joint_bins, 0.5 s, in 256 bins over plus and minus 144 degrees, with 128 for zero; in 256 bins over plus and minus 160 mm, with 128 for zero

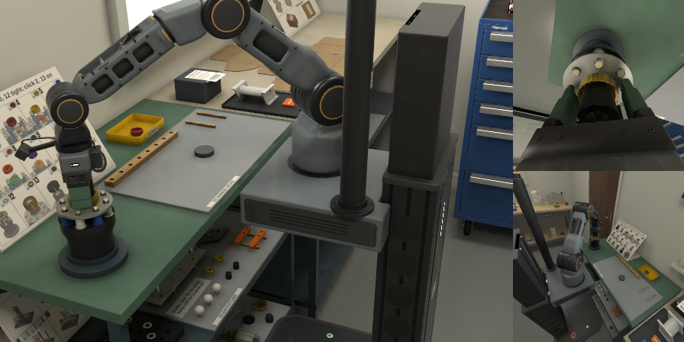R joints -47 40 80 0 60 -168, 430 392 981, 0 0 -100, 57 -82 0, 68. Torso joints 526. Base. Camera -353 1289 1626, 36 -80 -47, -92 -40 -3

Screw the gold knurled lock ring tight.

128 128 128 128 128 128 120 128 128 128 128
